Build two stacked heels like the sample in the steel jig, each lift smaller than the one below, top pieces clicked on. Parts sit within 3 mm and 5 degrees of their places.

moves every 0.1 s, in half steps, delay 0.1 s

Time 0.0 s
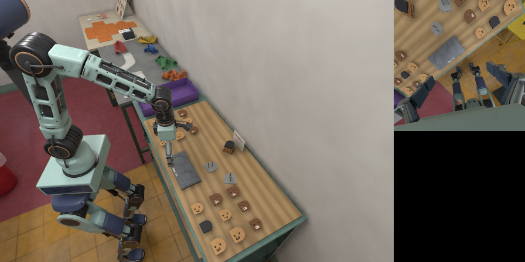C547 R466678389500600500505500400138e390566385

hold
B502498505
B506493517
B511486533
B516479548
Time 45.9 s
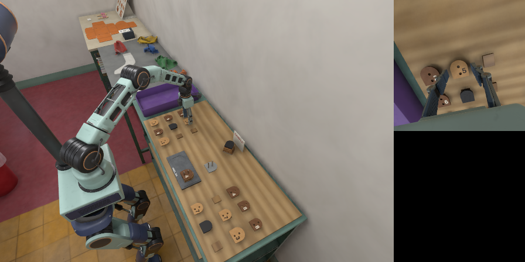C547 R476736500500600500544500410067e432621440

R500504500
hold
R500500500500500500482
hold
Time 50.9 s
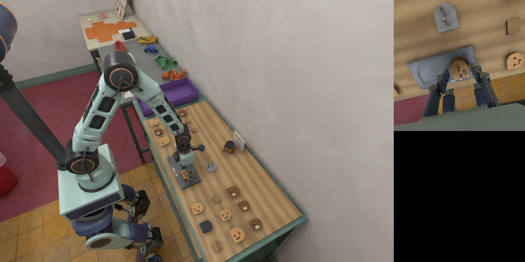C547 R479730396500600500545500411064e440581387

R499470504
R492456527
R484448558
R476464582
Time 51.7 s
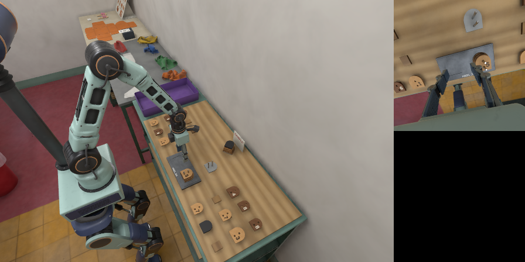C547 R471719422500600500545500411065e427577398

R469500606
R469500606
R470500604
R470500604
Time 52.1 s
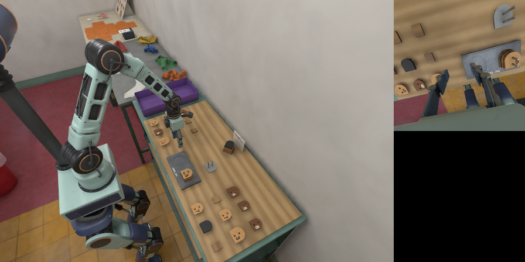C547 R463719446500600499545499411065e423581410

R469502606
R470502607
R470500604
R469500606e477534554
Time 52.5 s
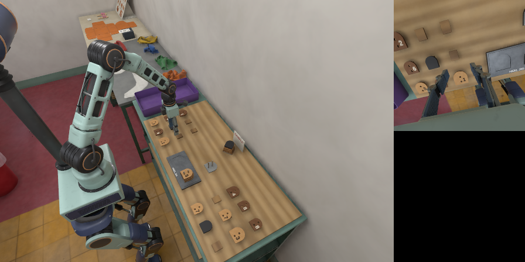C547 R456719469500600499545500411065e419587421

R469500606e477538554
R469502606
R471504603
R472518598
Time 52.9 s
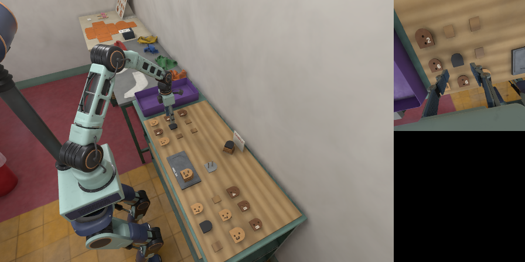C547 R450719489500600499545499410065e416594430

R475534587
R481548561
R489552533
R497542513
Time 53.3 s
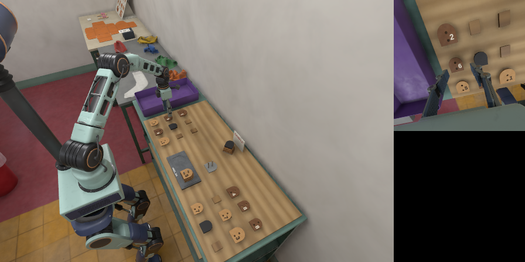C547 R444727508500600499545499411065e414610442

R500526503
R501512498
hold
hold
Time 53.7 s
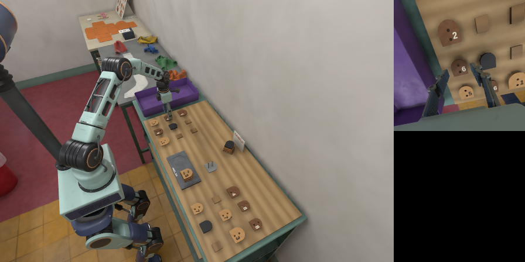C547 R444732509500600500545500411065e414612443

hold
R499512502
R497524503500502500500
R499526502
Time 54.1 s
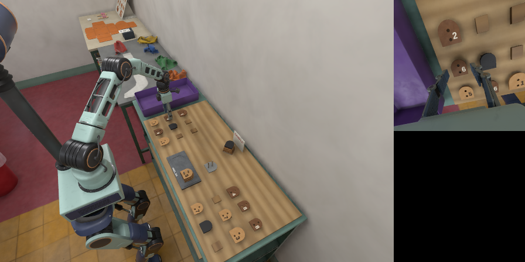C547 R444734509500600500545500410065e414614444

R500520500
R500510500
R500504500
R500500500500500500482
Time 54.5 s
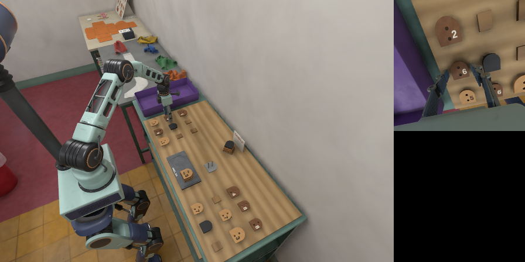C547 R444737509500600500544500410065e415615445

hold
hold
hold
R500498500500500500496
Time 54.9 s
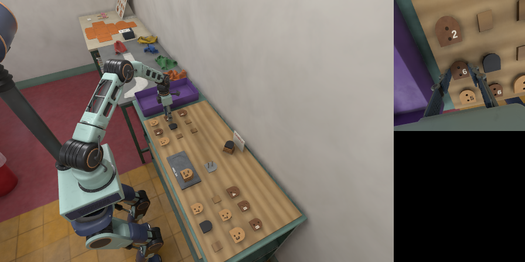C547 R444737509500600500544500410049e415615445

R500488500
R502474494
R511462470
R520458441
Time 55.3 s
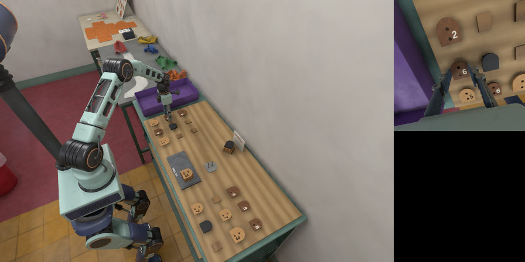C547 R444733508500600500544500410048e415610442

R527466417
R529478406
R532484403
R532484403
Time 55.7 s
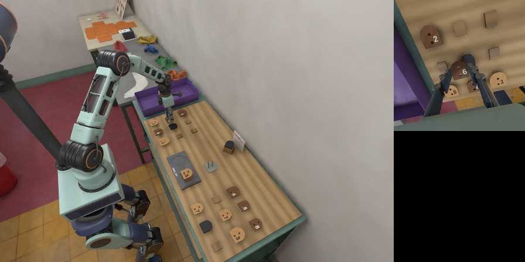C547 R450727490500600501544501410048e418597432

R532482400
R532484403
R531484404
R531484404
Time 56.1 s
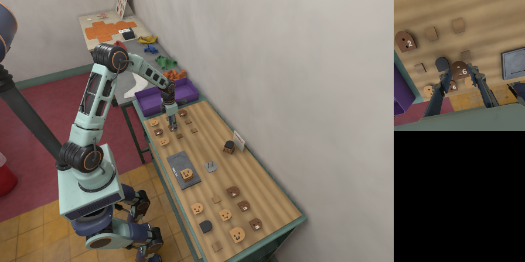C547 R458723468500600501544501410048e422588420

R532484403
R532488406
R531490404
R531492404
